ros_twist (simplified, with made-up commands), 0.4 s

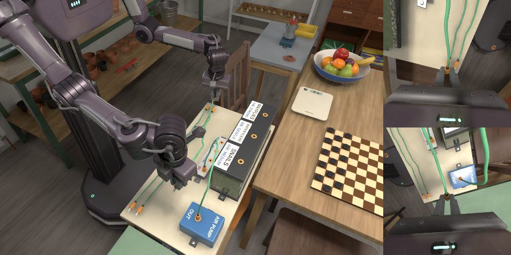R 586 -242 220, 0 3 -100, 98 -21 0, 12. L 461 275 93, -1 5 -100, -98 -19 0, 12. Base. Camera 807 -544 835, -34 60 -73, 87 49 -1

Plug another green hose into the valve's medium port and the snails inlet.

right_twist: {linear: {x: 0.125, y: 0.101, z: 0.161}, angular: {x: 0.51, y: -0.16, z: -0.37}}
right_gripper: {position: 0.000}
left_twist: {linear: {x: -0.027, y: -0.062, z: 0.031}, angular: {x: -0.34, y: -0.13, z: 0.58}}
left_gripper: {position: 0.000}
cmd_vel: {linear: {x: 0.000, y: 0.000}, angular: {z: 0.000}}
